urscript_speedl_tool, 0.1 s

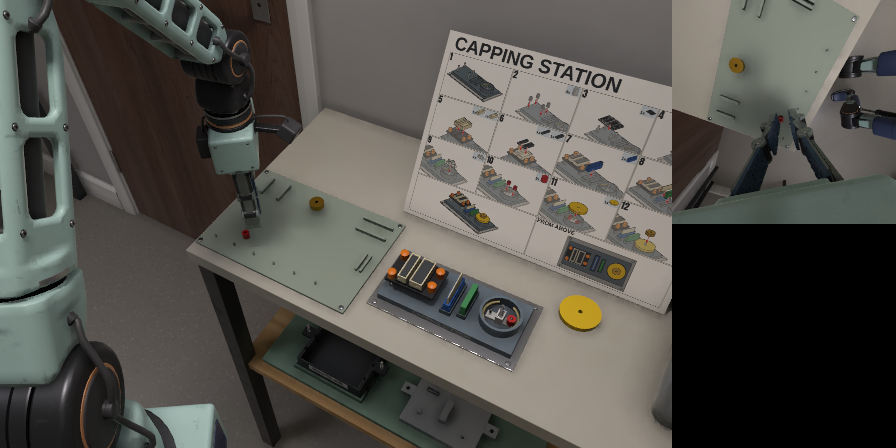R -177 701 670, 0 100 0, 11 0 -99, 19. Base. Camera 775, -5 74 67, 100 6 0

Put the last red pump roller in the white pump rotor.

speedl(in_tool([-0.046, -0.028, 0.079, 0.01, 0.01, -0.06]), a=5)
rq_move(221)
set_base([0.000, 0.000, 0.00])
